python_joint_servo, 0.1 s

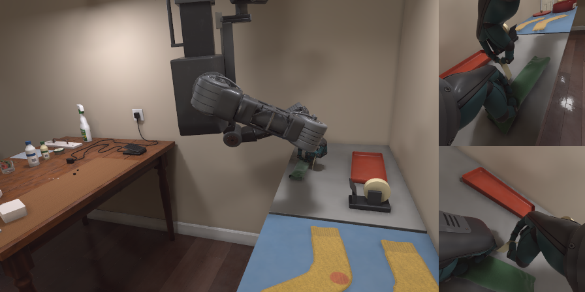R joints 64 5 -89 92 36 -103 112, 456 77 57, -10 3 -99, 88 -47 -10, 0, tips 16 38 106, 20 50 108, 7 45 63, -10 44 55. L joints 6 18 -7 105 -122 92 145, 424 153 11, -29 -16 -94, -50 87 0, 4, tips 18 -33 106, 18 -61 108, 7 -44 74, -10 -40 67. Torso joints 404. Base. Camera 96 -1162 561, -4 95 -32, 100 2 -8
right.servo_j([1.125, 0.079, -1.560, 1.610, 0.633, -1.805, 1.958])
right.gripper.move(0.000)
right.move_thumb(0.016, 0.038, 0.106)
right.move_index(0.020, 0.050, 0.108)
right.move_middle(0.007, 0.045, 0.063)
right.move_ring(-0.010, 0.044, 0.055)
left.servo_j([0.100, 0.308, -0.126, 1.830, -2.133, 1.609, 2.532])
left.gripper.move(0.004)
left.move_thumb(0.018, -0.033, 0.106)
left.move_index(0.018, -0.061, 0.108)
left.move_middle(0.007, -0.044, 0.074)
left.move_ring(-0.010, -0.040, 0.067)
torso.move(0.404)
base.move(0.000, 0.000, 0.000)

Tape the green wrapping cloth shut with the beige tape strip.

right.servo_j([1.121, 0.075, -1.559, 1.613, 0.630, -1.815, 1.975])
right.move_thumb(0.018, 0.047, 0.102)
right.move_index(0.021, 0.043, 0.102)
right.move_middle(0.007, 0.044, 0.063)
right.move_ring(-0.010, 0.043, 0.056)
left.servo_j([0.098, 0.307, -0.126, 1.830, -2.133, 1.608, 2.531])
left.move_thumb(0.018, -0.033, 0.107)
left.move_ring(-0.010, -0.040, 0.066)
